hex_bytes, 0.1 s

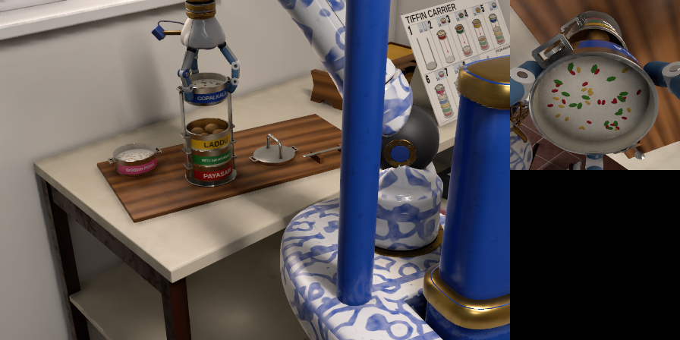R -116 470 1308, 0 100 1, 56 -1 83, 90, tips 0 -55 147, 46 26 147, -44 25 147. Camera 1531, -1 46 89, 100 3 0

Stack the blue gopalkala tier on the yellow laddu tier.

8017FF86F800800800791800800800800800800800800800
